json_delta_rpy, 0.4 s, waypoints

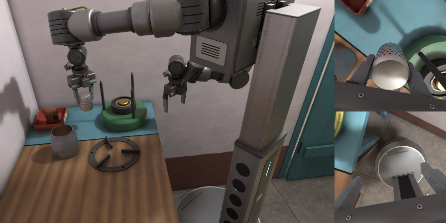R 311 44 95, 0 0 -100, 0 -100 0, 110. L 560 373 156, 0 0 -100, -8 -100 0, 57. Base. Camera -421 845 756, 59 -60 -54, -71 -71 2

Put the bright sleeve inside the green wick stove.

{"right": {"position": {"x": -0.1, "y": -0.2, "z": 0.2}}, "left": {"position": {"x": -68.0, "y": -59.2, "z": 20.5}, "rotation": {"roll": -0.3, "pitch": 0.1, "yaw": -1.3}, "grip": 0.43}}
